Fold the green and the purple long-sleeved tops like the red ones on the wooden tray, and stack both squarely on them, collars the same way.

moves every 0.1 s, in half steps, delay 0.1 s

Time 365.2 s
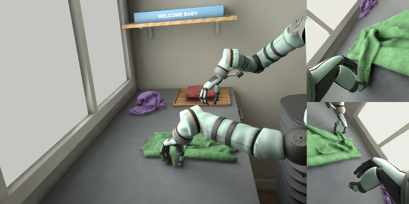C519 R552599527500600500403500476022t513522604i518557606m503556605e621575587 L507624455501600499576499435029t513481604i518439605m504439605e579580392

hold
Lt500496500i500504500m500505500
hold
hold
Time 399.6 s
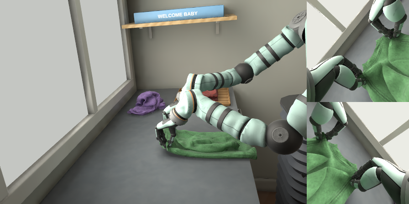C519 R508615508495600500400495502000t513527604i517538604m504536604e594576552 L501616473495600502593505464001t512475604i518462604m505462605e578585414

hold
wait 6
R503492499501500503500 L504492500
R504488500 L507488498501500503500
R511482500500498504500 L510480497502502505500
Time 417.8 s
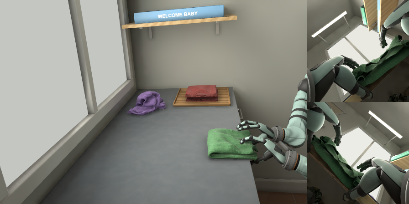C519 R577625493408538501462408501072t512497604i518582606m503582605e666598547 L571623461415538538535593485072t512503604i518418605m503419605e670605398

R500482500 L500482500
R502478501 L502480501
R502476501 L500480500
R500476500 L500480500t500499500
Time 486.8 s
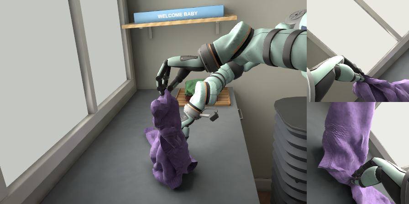C519 R513611457498600500401498484000t513533605i519543606m505543605e575563526 L504547411451586509585550483000t512467606i519457606m504457607e590523343

R516446538498502510500e496490550 L509486505501504503500
R517442541498502510500e500492551 L509486505
R518440543498502510500e502492550 L511484504501504503500
R519438546498502512500e504490551 L511484506501504503500
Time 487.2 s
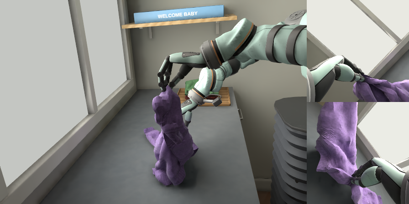C519 R515599466490599498402490486000t513533605i519543606m505543605e574562537 L505545412450586511584552481000t512467606i519457606m504457607e591522343

R519436546499504513500 L511486506501504503500
R517436545499504513500 L510486508
R517436545499504513500 L511486511501502503500
R519438546500502511500 L510486512500502504500
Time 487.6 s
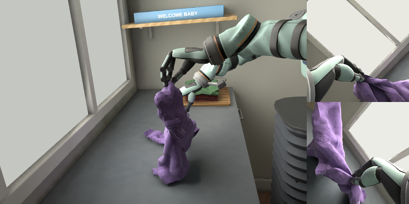C519 R518586476480598497403480488000t513533605i519543606m505543605e576560548 L506542413449585513582553480000t512467606i519457606m504457607e592519343

R519440546498502510500 L510486512499502504500
R518440548499504513500e510480542 L512486513501502503500
R518438548499504513500e508476541 L513486516501502503500
R519436546499504513500e511478538 L513486518500504504500
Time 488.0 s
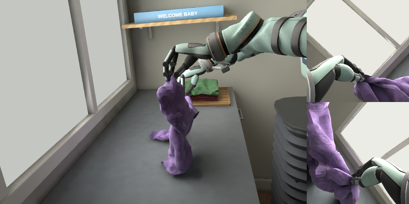C519 R522572486471596497405471491000t513533605i519543606m505543605e578556558 L508540416447583514581555479000t512467606i519457606m504457607e592519343

R518438543499504513500e512480537 L513486518
R518438543499504513500e512478537 L514486518501502503500
R520440544499504513500e514478537 L514490518501502503500
R520438544499504513500 L513488518500502504500
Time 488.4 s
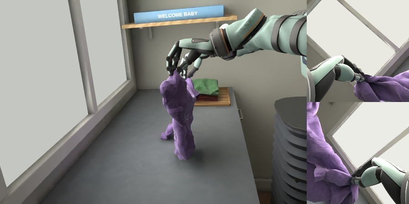C519 R525559495462592497408461494000t513533605i519543606m505543605e581551567 L510538420445582516579557477000t512467606i519457606m504457607e591520343

R520436544499504515500 L514488518500504504500
R520436542501504515500 L515490516500504504500
R521436540501504515500 L515490516502504505500
R519436539501504515500 L514490518502504505500
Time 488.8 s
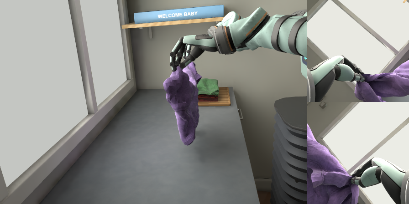C519 R528545505451587498413451496000t513533605i519543606m505543605e584546574 L513536424443580518576560476000t512467606i519457606m504457607e589521344

R520436538500506517500 L514492518500504504500
R521438536500506517500 L514492518500506504500
R518442532501504515500 L515492516503506503500
R515452527500504511500 L514494514503504503500
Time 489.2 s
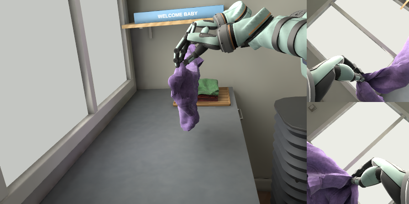C519 R532532513441581500419441500000t513533605i519543606m505543605e588540581 L515535428441578521573563473000t512467606i519457606m504457607e588523344

R514462520501504509500 L511494511
R510474514500502506500 L508494507499502502500
R505482508500500504500 L505496504
R505490504
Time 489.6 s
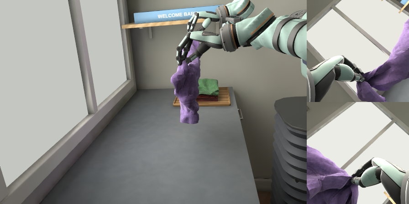C519 R534525517436577501423436501000t513533605i519543606m505543605e591537584 L517534430440577523572564473000t512467606i519457606m504457607e587524344

R504496501499502502500
hold
hold
hold
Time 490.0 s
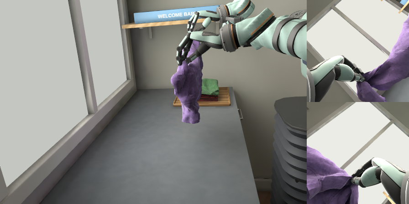C519 R534524517436577501423436502000t513533605i519543606m505543605e591536584 L517534430440577523572564473000t512467606i519457606m504457607e587525344

hold
hold
hold
hold
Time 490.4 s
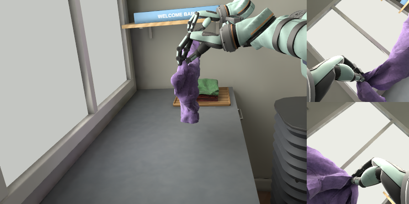C519 R534524517436577501423436502000t513533605i519543606m505543605e591536584 L517534430440577523572564473000t512467606i519457606m504457607e587525344

hold
hold
hold
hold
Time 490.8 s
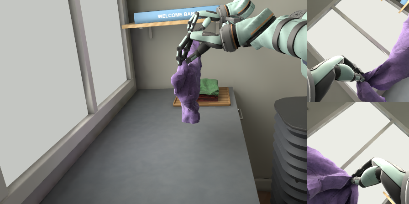C519 R534524517436577501423436502000t513533605i519543606m505543605e591536584 L517534430440577523572564473000t512467606i519457606m504457607e587525344

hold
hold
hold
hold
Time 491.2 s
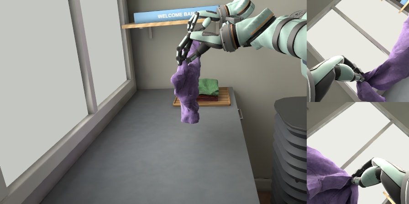C519 R534524517436577501423436502000t513533605i519543606m505543605e591536584 L517534430440577523572564473000t512467606i519457606m504457607e587525344

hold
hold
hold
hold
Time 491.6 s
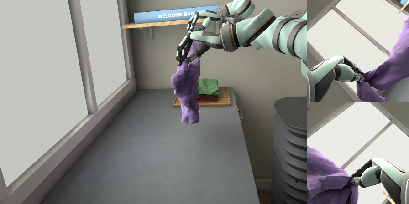C519 R534524517436577501423436502000t513533605i519543606m505543605e591536584 L517534430440577523572564473000t512467606i519457606m504457607e587525344

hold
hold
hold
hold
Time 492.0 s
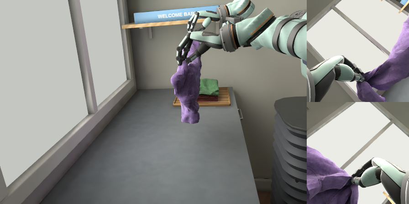C519 R534524517436577501423436502000t513533605i519543606m505543605e591536584 L517534430440577523572564473000t512467606i519457606m504457607e587525344

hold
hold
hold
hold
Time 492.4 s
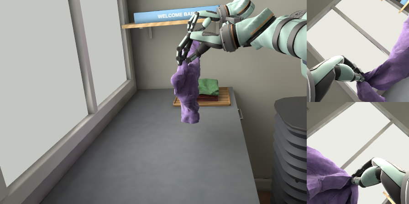C519 R534524517436577501423436502000t513533605i519543606m505543605e591536584 L517534430440577523572564473000t512467606i519457606m504457607e587525344

R499498502 L499498502
R493500502 L493500502
R485504501501498498500 L485502501
R478506500 L478506502499500497500
R470510501500500496500 L469508503498500495500
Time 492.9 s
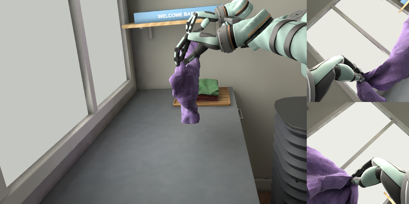C519 R532525517436577501423436501000t513533605i519543606m505543605e591537584 L515535430440577523572564472000t512467606i519457606m504457607e586526345

R461516502 L461512502498500495500
R452520503500500496500 L452518503498500495500
R445526503498500493500 L445522505498500495500
R440530505499500491500e490508488 L440528505498500495500
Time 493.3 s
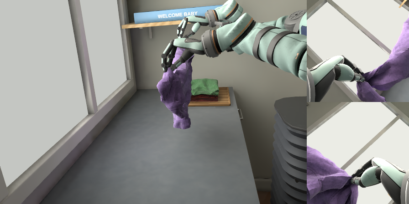C519 R522529517439579501421439501000t513533605i519543606m505543605e589540582 L506539431444580521574560471000t512467606i519457606m504457607e580531348

R438534506501500492500e488508487 L438532504498500493500
R436538506500500494500e486512482 L436534506497500492500
R433540507498500493500 L435536507497500492500
R433542509499500491500 L433540509497500492500
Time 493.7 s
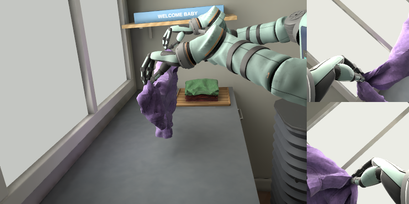C519 R508538518445583501417445501000t513533605i519543606m505543605e586542578 L491547431449583520578555470000t512467606i519457606m504457607e572538354

R434546509501500492500 L433546507497498492500
R446546507500500494500 L447548505497498492500
R464546505498500493500 L464546505497500492500
R491544501499500491500 L491544501497500492500
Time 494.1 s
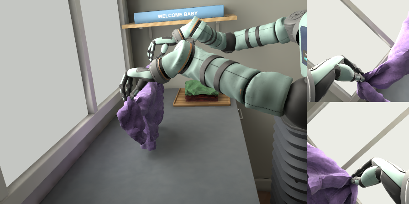C519 R494549520451587501413451501000t513533605i519543606m505543605e583545573 L477558433455587518582549469000t512467606i519457606m504457607e564543363

R519544496499500491500 L519544496497500492500
R543544493499500491500 L543544493497500492500
R559544490500500489500e520520514 L560544489497500492500
R571544488500500489500e521520517 L571544487497500492500
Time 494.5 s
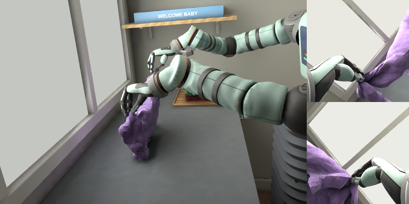C519 R496560519457590500410457502000t513533605i519543606m505543605e584550573 L479569432460590515584543467000t512467606i519457606m504457607e566547362

R576542486500500489500e522524515 L576542486495500490500
R574542485500500489500 L573540487496500488500
R569540488500500489500 L569536488495500490500
R566536489501500487500 L567534487495500490500e528492476
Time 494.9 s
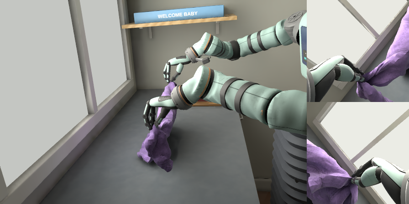C519 R512570516464593500407464502000t513533605i519543606m505543605e590555577 L495579429467593513587536466000t512467606i519457606m504457607e574548355

R567534487501500487500 L567532487496500488500e526488478
R567532487501500487500 L568528490496500488500e525490480
R567532487501500487500 L568528490495500490500
R567532487500500489500 L566528489495500490500
